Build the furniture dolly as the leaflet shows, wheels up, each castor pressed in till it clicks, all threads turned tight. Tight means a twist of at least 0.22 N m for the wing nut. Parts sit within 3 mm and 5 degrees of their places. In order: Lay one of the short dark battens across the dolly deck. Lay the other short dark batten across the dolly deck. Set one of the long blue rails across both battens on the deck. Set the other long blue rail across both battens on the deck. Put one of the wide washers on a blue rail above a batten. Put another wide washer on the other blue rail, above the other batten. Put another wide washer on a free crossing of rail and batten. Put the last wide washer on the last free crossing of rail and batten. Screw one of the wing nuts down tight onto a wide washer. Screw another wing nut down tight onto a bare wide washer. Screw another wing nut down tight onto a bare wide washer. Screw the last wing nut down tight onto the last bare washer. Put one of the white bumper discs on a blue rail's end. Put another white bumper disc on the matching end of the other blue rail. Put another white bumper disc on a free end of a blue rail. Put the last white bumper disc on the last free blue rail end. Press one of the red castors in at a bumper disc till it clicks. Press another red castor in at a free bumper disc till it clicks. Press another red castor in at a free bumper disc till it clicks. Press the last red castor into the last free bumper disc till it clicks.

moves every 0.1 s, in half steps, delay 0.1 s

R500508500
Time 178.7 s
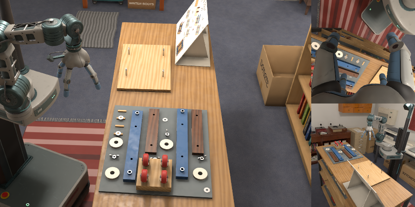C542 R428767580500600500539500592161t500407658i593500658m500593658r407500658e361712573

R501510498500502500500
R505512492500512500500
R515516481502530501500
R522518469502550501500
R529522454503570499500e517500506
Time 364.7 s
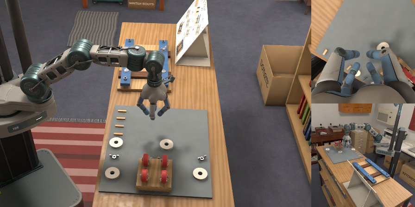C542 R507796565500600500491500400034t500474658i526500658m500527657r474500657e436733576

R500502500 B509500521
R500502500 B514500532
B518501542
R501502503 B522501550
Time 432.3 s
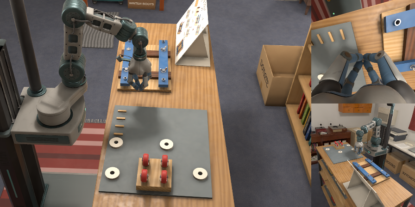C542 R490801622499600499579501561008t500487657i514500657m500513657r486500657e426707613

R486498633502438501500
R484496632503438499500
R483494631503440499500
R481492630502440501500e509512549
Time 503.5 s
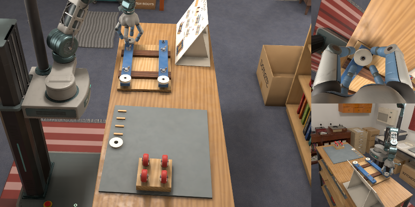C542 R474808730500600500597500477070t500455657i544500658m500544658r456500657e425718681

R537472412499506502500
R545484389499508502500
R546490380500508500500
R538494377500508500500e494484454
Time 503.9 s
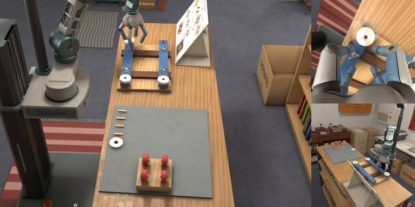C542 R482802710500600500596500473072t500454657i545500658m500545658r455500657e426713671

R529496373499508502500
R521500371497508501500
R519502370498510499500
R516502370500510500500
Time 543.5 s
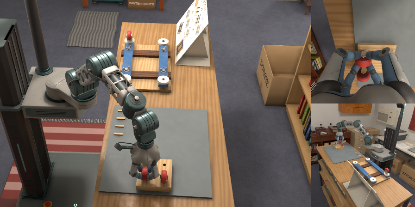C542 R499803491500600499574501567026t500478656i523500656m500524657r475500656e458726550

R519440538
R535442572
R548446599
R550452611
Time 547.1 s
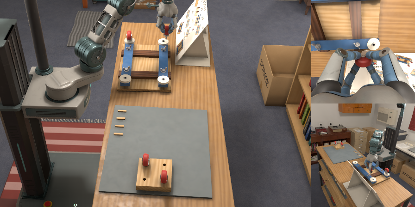C542 R522788722501600500574499567026t500478656i523500656m500523656r475500656e468729675

R496506521m498460471
Rm497460471
Rt499525486m497460471
R499502497503500499500t499525486m497460471
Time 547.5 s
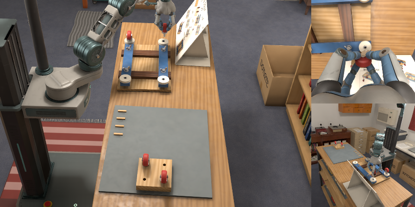C542 R521789727501600501574498567026t500478656i523500656m500523656r475500656e468731677

Rt499525486m497460471
Rt499525486m497460471
Rt499525486i465500477m497460471
Rt499525486m497460471
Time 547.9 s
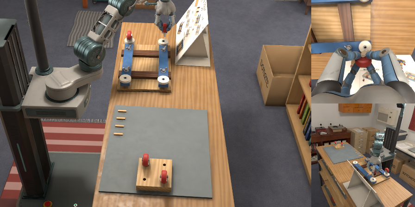C542 R521789727502600502574498567026t500478656i523500656m500523656r475500656e469730676

Rt499525486m497460471
Rt499525486m497460471
Rt499525486m497460471r540500473
Rt499525486m497460471
Rt499525486m497460471
Rt499525486m497460470
R498502499t499525486m497460470r540500472
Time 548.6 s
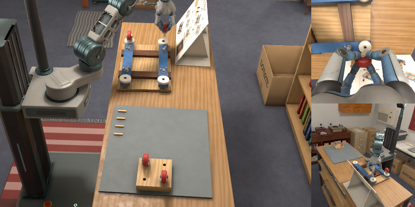C542 R522789727502600502574498567026t500478656i523500656m500523656r475500656e469730676

R497510498500498500500t499525486m497460471
R493518496t499525486m497460471
R492522497t499525486m497460471
R494522498t499525486m497460471
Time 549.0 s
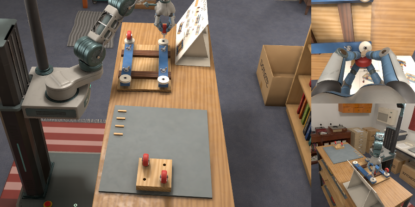C542 R521791726502600501574498568026t500478656i523500656m500523656r475500656e468729675

R498520499t499525486m497460471
R500520500t499525486m497460471
R500520500t499525486m497460471
R498518499t499525486m497460471
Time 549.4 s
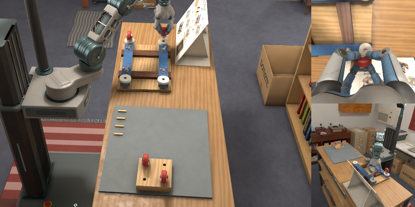C542 R520795727502600502574498568026t500478656i523500656m500523656r475500656e468729675

Rt499525486m497460471
R500504500t499525486i465500478m497460471
Rm497460471
Rm497460471
Rm497460471
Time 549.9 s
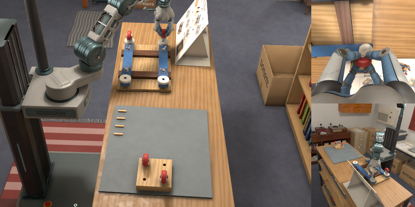C542 R520797726502600501574498568026t500478656i523500656m500523656r475500656e468729675

Rm497460471
Rm497460471
Rm497460471
Rm497460471
R498512499t499525486m497459470r540500471
R498522499t499525486m497459470
R500526500t499525486m497460470
R500526500t499525486m497460470
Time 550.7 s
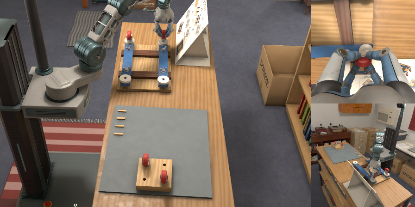C542 R520800726502600501574498568026t500478656i523500656m500523656r475500656e468729675

R500524500t499525486m497460470
R498522499t499525486i466500478m497460470
R498528499t499525486m497460470
R500532500t500527484i463500475m500461474r538500475
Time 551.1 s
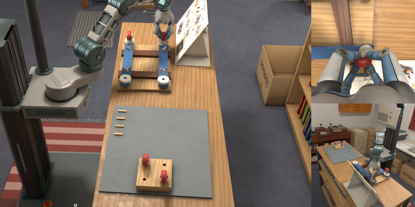C542 R520802726502600502574497568026t500478656i523500656m500523656r475500656e468729675

R500532500
hold
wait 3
R500522500
R500514500
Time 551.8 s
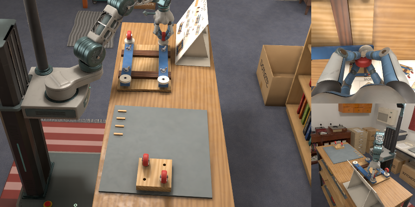C542 R520802726503600502574496568026t500478656i523500656m500523656r475500656e468729675

R500504500
R500496500
R498496499
R498496499
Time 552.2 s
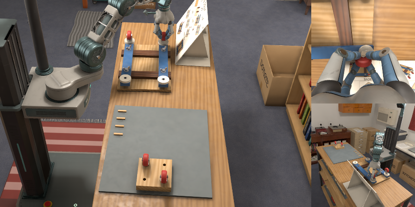C542 R520802727502600501574498568026t500478656i523500656m500524657r475500656e468730675

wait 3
R498498499t500514493i480500489m500478488r521500489
R498502499t500500499i499500500m500500499r500500499
Rt500498500i502500500m500502500r498500500
Rt500496500i504500500m500504500r496500500
Rt500492500i507500500m500507500r494500500
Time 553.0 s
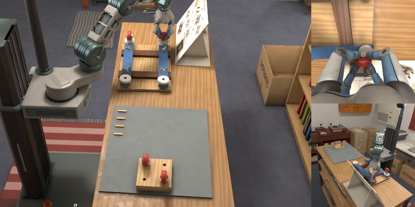C542 R520802727502600502574498568032t500476656i526500656m500526657r472500656e468730675

Rt500490501i509500501m500507500r492500501
Rt500493501i506500501m500506500
R501500498t500492501i507500501m500507501r494500501
R501486498
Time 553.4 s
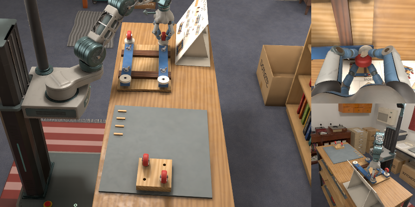C542 R520802727502600502574498568049t500466657i534500657m500534657r465500657e468729675

R501470498
R500454493t500499500i502500500m500502500
R500448478
R499464435
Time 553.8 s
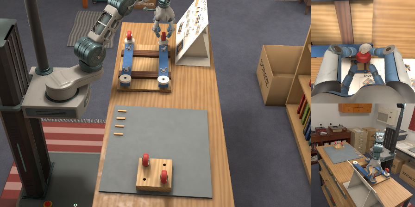C542 R520794726502600502574497568058t500461657i538500657m500538658r462500658e467727673

R500488393e475440427
R498502369
R496506365
R497506363497500501500
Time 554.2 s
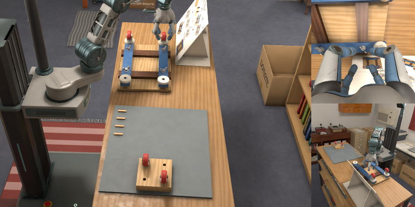C542 R520791703502600502574497568058t500461657i538500657m500539658r462500658e462715655

R497506363
R496506365
R498506366497500501500
R499506364
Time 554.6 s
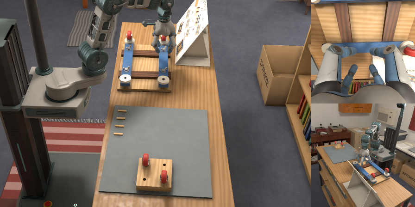C542 R520792674502600501574497568058t500461657i538500657m500539658r462500658e456709638

R499506364
R499506364497500501500
R499506364
R498506366
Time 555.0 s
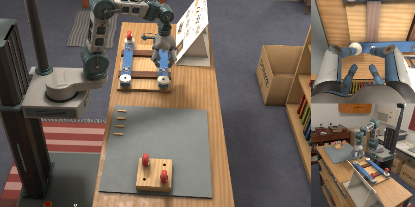C542 R520793645503600500573498568058t500461657i538500657m500539658r462500658e451707625

R498506366
R497506363497502501500
R499506364
R498506366497500501500
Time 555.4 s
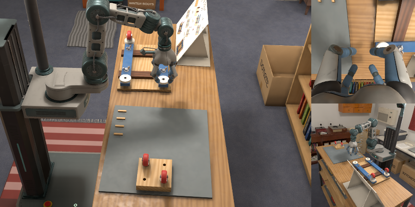C542 R519793616503600500574498568058t500461657i538500657m500539658r462500658e449707613

R498506366
R498504366
R499506364498500499500
R499506364
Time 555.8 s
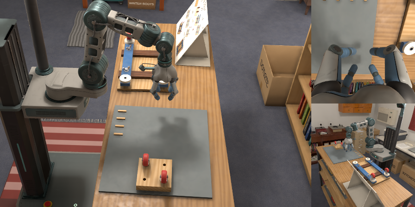C542 R519794587502600499573499568058t500461657i538500657m500539658r462500658e451708602

R498506366
R498506366
R499506364496502500500
R499506364
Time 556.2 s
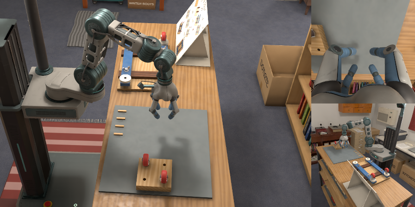C542 R518795558502600499573499568058t500461657i538500657m500539658r462500658e456710588

R498506366
R498506366498500499500
R498506366
R500506367
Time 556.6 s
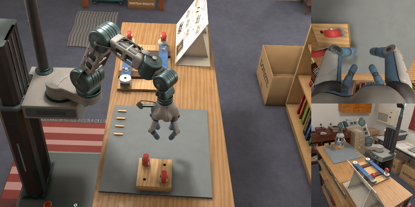C542 R518796529502600498574500568058t500461657i538500657m500539658r462500658e462716570

R500508367497500498500
R499508371
R499506383
R500504415
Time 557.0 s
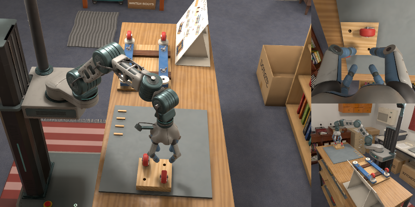C542 R518797501503600497574500568058t500461657i538500657m500539658r462500658e466729552

R501504446
R502502478
R500502493
hold
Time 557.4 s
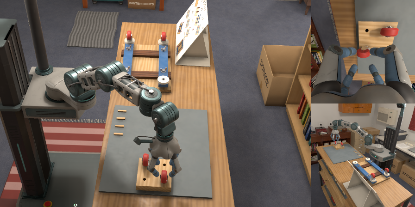C542 R518797490503600497574500568058t500461657i538500657m500539658r462500658e467736546

hold
R502502501
hold
hold
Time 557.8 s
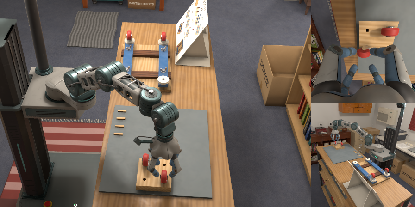C542 R518797490503600496574500568058t500461657i538500657m500539658r462500658e467736546

hold
R500514500t500504500i496500500m500496500r504500500
R500528500498502499500t500503499i496500499m500495499r505500499
R502542501t500503500i497500500m500497500r503500500
R501546503t500502500i497500499m500496499r504500499
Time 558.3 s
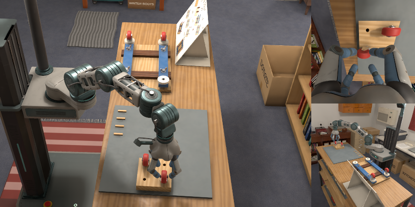C542 R518801490504600496574500567052t500464657i535500657m500535657r465500657e467735546

R499542502t500499500i501500500m500501500r499500500
R498528499t500502499i496500499m500495499r505500499
R498514499t500500501i500500501m500501501r499500501
Rt500500501
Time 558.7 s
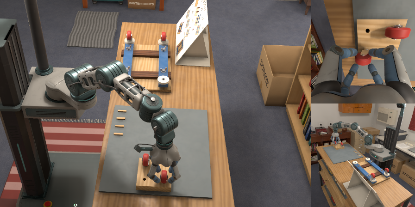C542 R518808490504600496574500567048t500466657i533500656m500533657r468500657e468736546

Ri502500501
Rm500501500
Rt500506500i495500500m500494500r506500500
Ri495500500m500494500
Rt500506500i495500500m500494500r506500500
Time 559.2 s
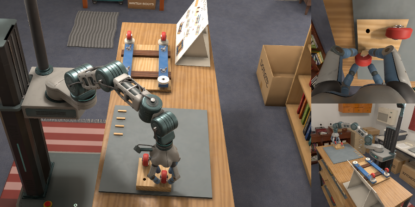C542 R518808490504600495574500567045t500468658i532500657m500532658r469500658e467736546

Rt500506500i495500500m500494500r506500500
Rt500506500i495500500m500494500r506500500
Rt500503500i495500500m500494500r506500500
Rt500506497i493500497m500492496r509500496
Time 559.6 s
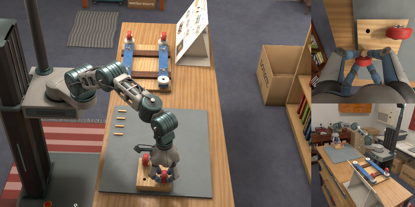C542 R518808490504600495574500567033t500474658i527500658m500526658r474500659e467736546

Rt500517492i476500488m500476487r525500487
Rt500527485i463500477m500463476r538500475
Rt500529483i460500473m500459472r541500471
Rm500460472
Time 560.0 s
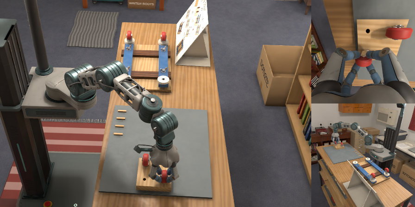C542 R518808490504600495574500567028t500476657i524500657m500523657r477500657e467736546

Rt500527484
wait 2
R500486500
R500470500
R499456502
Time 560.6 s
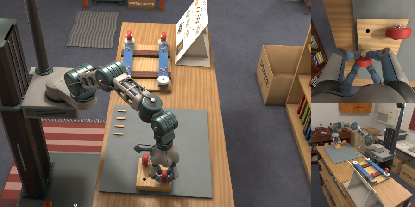C542 R518806490504600495574500567028t500477656i524500656m500523657r477500657e467735546

R499450509
R502456542
R504468579
R503482611
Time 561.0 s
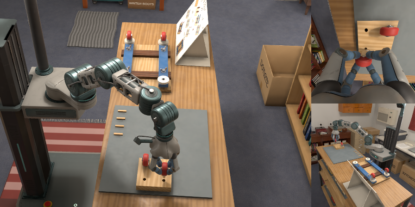C542 R518796496504600495574500567028t500477656i524500656m500523657r477500657e466728553

R501490624502500501500
R501494629
R501496629
R501496629502498501500
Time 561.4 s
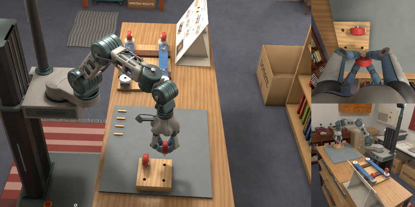C542 R519794522504600495574500567028t500477656i524500656m500523657r477500657e461715572

R501496629
R503496630
R503496630
R503496630
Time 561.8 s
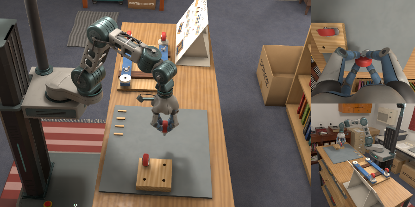C542 R519793549504600496574500568028t500477656i524500656m500523657r477500657e455710589

R504496628503498499500
R504496628
R502496627
R503496630
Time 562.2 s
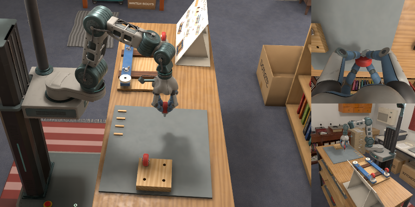C542 R520792577505600496573499568028t500477656i524500656m500523657r477500657e450707602

R504496628
R502494627
R502496627e494498553
R503496630502498501500
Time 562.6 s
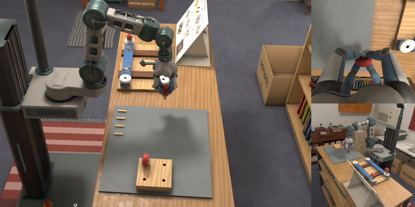C542 R520790605505600496573499568028t500477656i524500656m500523657r477500657e448707613

R504496628
R502496620
R500496607503500499500
R502498579
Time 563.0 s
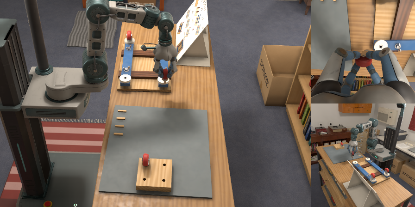C542 R521789631504600497573499568028t500477656i524500656m500523657r477500657e449707623

R502500549
R500500522
hold
R500502500
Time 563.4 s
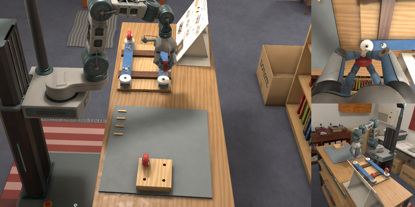C542 R521789641504600497573499568028t500477656i524500656m500523657r477500657e450707625

hold
hold
hold
hold
hold
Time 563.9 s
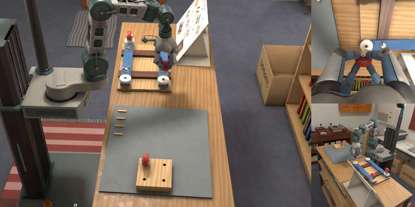C542 R521789641504600498573498568028t500477656i524500656m500523657r477500657e450707625

R496512500500498500500
R491524499502498501500
R492530497502498501500
R495528497
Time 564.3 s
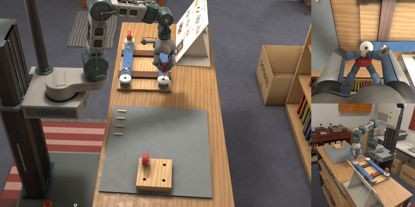C542 R520793640504600498572498569028t500477656i524500656m500523657r477500657e450707625

R498516499
hold
R500502500
hold
Rt500526485m499460472
R500504500
R502508501
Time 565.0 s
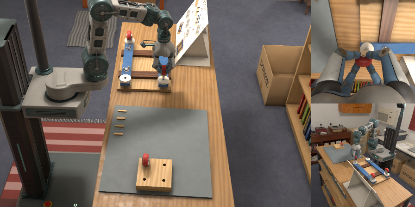C542 R519795640504600498572498569028t500476656i524500656m500523657r477500657e451707625

R502512501499500502500
R500514500
R500510500
hold
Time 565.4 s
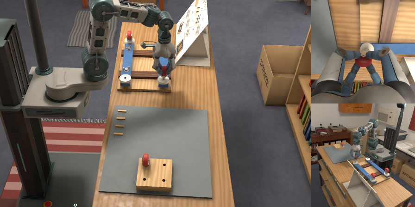C542 R520797640503600498572499569028t500476656i524500656m500523657r477500657e452708625

hold
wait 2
R498514499
R498524499
R500528500
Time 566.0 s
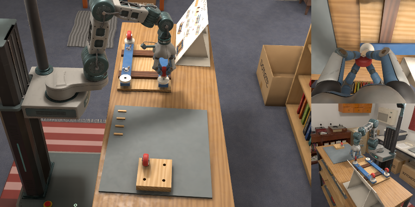C542 R519799640503600498572499569028t500476656i524500656m500523657r477500657e453708626

R500524500
R500522500
R500524500
R500532500500500500500
